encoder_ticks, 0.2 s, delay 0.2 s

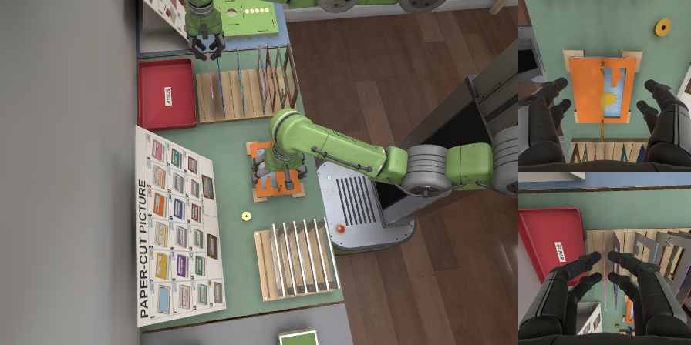R joints 13 36 33 26 142 116 -52, 644 -322 163, 0 1 -100, -100 -1 0, 9, tips 18 -12 147, 18 13 147, -18 12 147, -18 -12 147. L joints -21 5 23 76 133 130 -26, 486 40 80, 1 0 -100, 100 0 1, 112, tips 18 66 147, 18 -62 147, -18 -62 147, -18 61 147. Torso joints 806. Base. Camera 621 342 941, -9 -34 -94, -99 13 5
2192,2454,2427,2338,3662,3366,1461,9,18,-12,147,18,13,147,-18,12,147,-18,-12,147,1806,2108,2305,2918,3559,3533,1748,112,18,66,147,18,-62,147,-18,-62,147,-18,61,147,806,0,0,2048

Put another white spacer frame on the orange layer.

2191,2454,2427,2338,3662,3365,1461,8,18,-12,147,18,12,147,-18,13,147,-18,-13,147,1899,2055,2464,2912,3408,3736,1507,81,18,53,147,18,-42,146,-18,-42,147,-18,41,147,806,0,0,2048
